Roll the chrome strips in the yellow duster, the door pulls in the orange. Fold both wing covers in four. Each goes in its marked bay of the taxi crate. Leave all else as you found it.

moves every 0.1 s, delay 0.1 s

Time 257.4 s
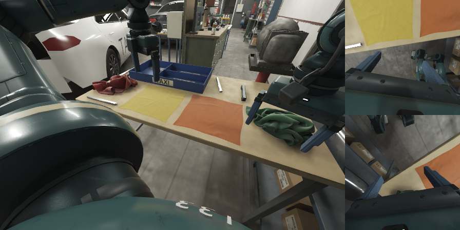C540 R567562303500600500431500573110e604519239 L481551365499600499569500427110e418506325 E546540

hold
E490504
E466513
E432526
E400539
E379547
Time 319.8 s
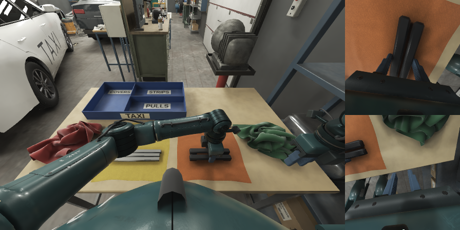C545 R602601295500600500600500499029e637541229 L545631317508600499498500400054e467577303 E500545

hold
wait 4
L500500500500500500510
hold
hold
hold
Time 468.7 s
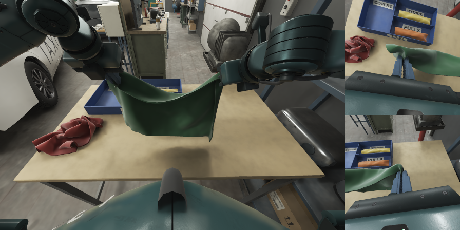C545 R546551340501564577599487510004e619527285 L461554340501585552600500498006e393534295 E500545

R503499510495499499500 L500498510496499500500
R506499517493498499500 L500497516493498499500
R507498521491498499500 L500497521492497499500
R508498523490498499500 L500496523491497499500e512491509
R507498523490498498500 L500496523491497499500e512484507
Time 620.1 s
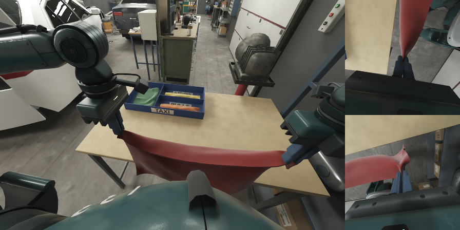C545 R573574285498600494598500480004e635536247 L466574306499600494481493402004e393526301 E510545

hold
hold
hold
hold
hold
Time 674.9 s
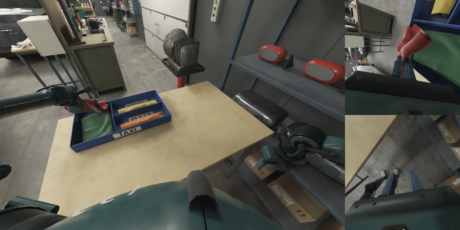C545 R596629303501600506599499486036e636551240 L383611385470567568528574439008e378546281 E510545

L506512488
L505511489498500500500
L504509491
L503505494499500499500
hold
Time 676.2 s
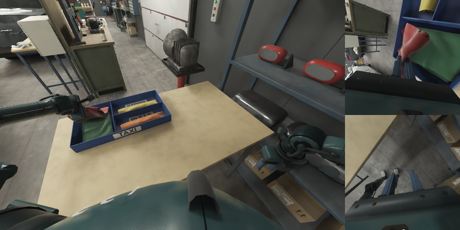C545 R596629303501600506599499486036e636551240 L386617378471570566529572437008e377546279 E510545

L501504497
L502508495
L503510493499500500500
L504512491
L504513490
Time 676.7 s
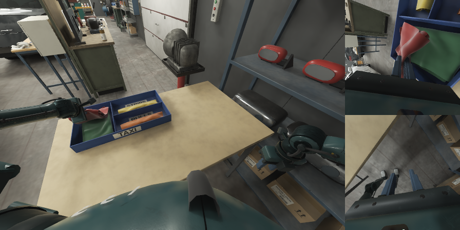C545 R596629303501600506599499486036e636551240 L387621376471570565529572436008e377547279 E510545

L504514490
L505514490499500500500
L505514490
L505514490498500499500
L505514490
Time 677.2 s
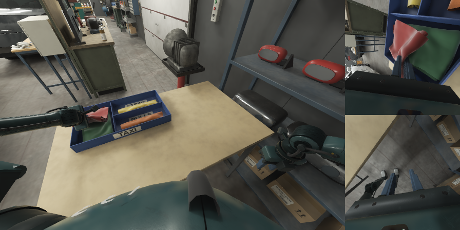C545 R596629303501600506599499486036e636551240 L389629370471571564529570435008e377548279 E510545

L505514491498500499500
L505515490497500499500
L504515490497500499500
L504514490497501499500
L505514490496500498500
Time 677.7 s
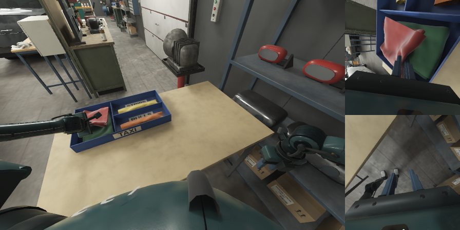C545 R596629303501600506599499486036e636551240 L391637365472574561530567432008e377550279 E510545

L505513490495500497500
L504511491495500497500e501498503
L503509493495500498500
L503505496
L501503497498500499500
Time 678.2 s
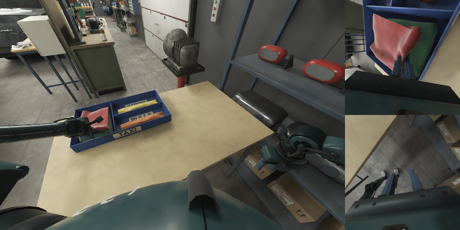C545 R596629303501600506599499486036e636551240 L393642361475579556532561428008e378550281 E510545

hold
hold
hold
hold
hold
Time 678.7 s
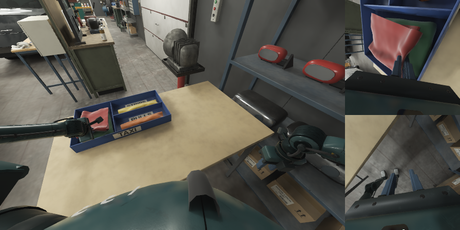C545 R596629303501600506599499486036e636551240 L393642360476580555532560427008e378550281 E510545

hold
L501503498498500499500
L502505496497500499500
L503506495497500499500
L503506495497500498500
hold
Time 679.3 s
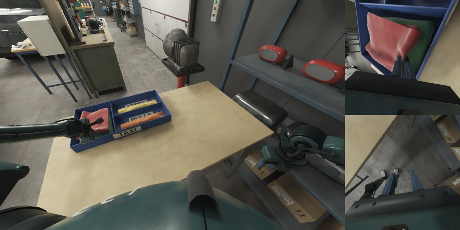C545 R596629303501600506599499486036e636551240 L394645358477582552534557425008e378550281 E510545

L500501499
L500501500499500500500
hold
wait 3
L500499499
hold
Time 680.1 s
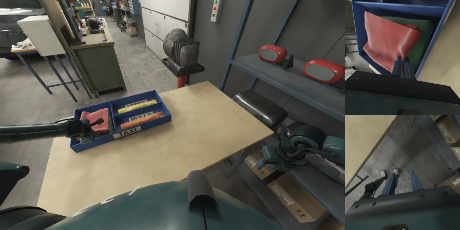C545 R596629303501600506599499486036e636551240 L394645358477583551534556424008e378550281 E510545

L500500499
hold
hold
L500500500500500500510
L500499500500500500509
L500499501
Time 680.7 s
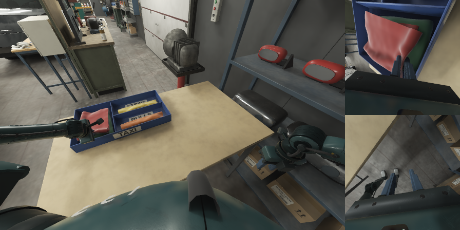C545 R596629303501600506599499486036e636551240 L394645358477583551533556424017e378550281 E510545

L499498502500500500507
L499498503
L499498503500500500511
L499498502
L499498502500500500503
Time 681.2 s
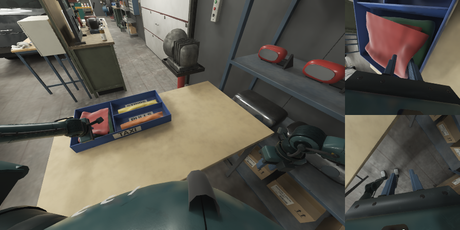C545 R596629303501600506599499486036e636551240 L394644359477583551533556424031e378550281 E510545

hold
L499499502
hold
hold
hold
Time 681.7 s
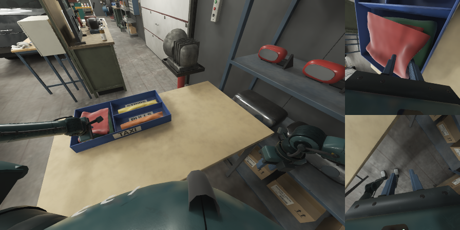C545 R596629303501600506599499486036e636551240 L393644360477583551533556424034e378550281 E510545

L502496497
L503490493
L504484490
L505480488499500499500
L506479487
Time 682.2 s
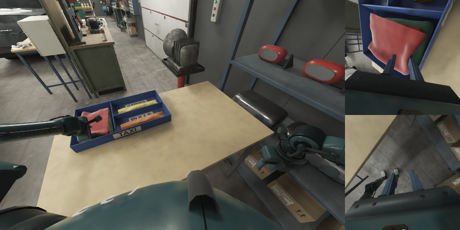C545 R596629303501600506599499486036e636551240 L395637356477583551534556424034e376547276 E510545

L506478488498500499503
L505477489496500498500
L505478489494500497500
L505477489493500497500
L505478490493500497503
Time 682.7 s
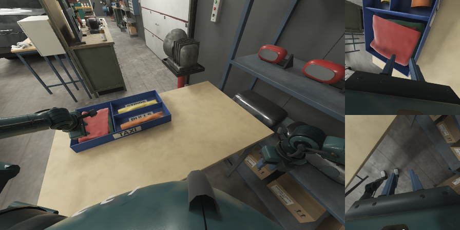C545 R596629303501600506599499486036e636551240 L398625350481588544535548420037e373544269 E510545

L504482492494500497500
L503487494496500498500
L502494497498500499500
hold
hold
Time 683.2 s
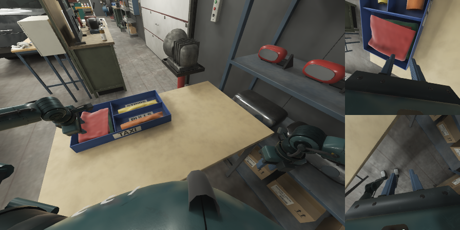C545 R596629303501600506599499486036e636551240 L399619347483591539537542417040e372542266 E510545

L500500500
L501499499
L505497495498500499500
L510495489496500498506
L517492482495500498500
L523490477494500497508
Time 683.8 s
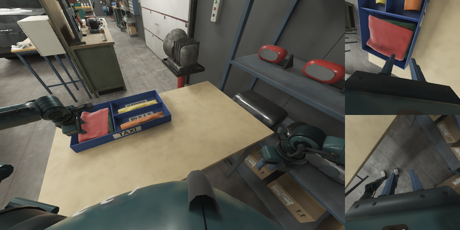C545 R596629303501600506599499486036e636551240 L402617344485592535537538416046e372542265 E510545

L525489475493500497500
L526489475492500497504
L526489475492500496500
L526489475493500496504
L525489475493500497500
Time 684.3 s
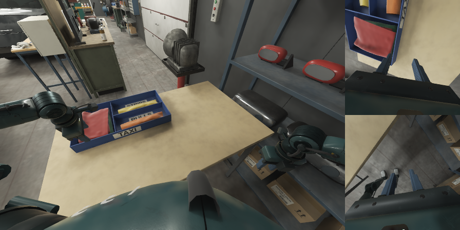C545 R596629303501600506599499486036e636551240 L416611330490597523539525411058e371541264 E510545

L524489476493500497500
L520491480494500497500
L515493486495500498500
L508497493
hold
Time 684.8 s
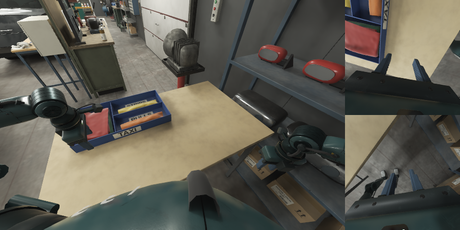C545 R596629303501600506599499486036e636551240 L425606320494599513540515410058e372541265 E510545

hold
hold
hold
hold
hold
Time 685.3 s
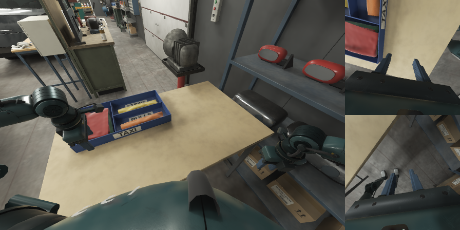C545 R596629303501600506599499486036e636551240 L426606320494599512540514409058e372541265 E510545

hold
hold
hold
hold
hold
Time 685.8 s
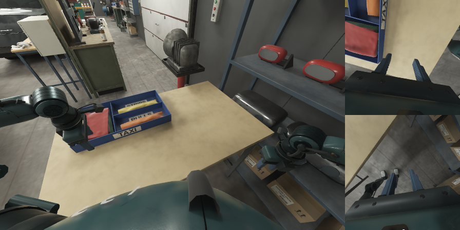C545 R596629303501600506599499486036e636551240 L426606320494599512540514409058e372541265 E510545

done
